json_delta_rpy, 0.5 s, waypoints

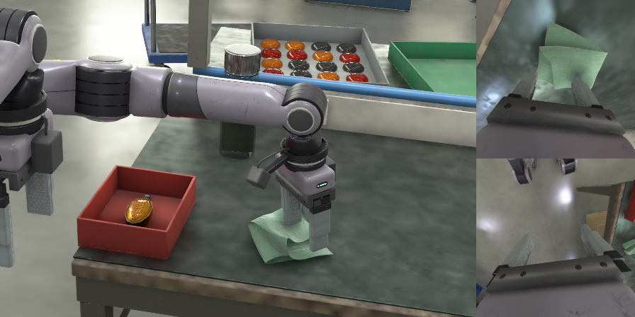R 339 37 978, 0 0 -100, 0 100 0, 94. L 624 417 791, 10 8 -99, -61 80 1, 67. Camera 668 -635 1441, -13 88 -45, 98 18 6

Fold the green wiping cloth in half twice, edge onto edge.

{"right": {"position": {"x": -0.2, "y": 0.0, "z": 0.0}}, "left": {"position": {"x": 12.1, "y": -4.6, "z": 23.2}, "rotation": {"roll": 2.9, "pitch": -0.8, "yaw": -7.9}, "grip": 0.54}}
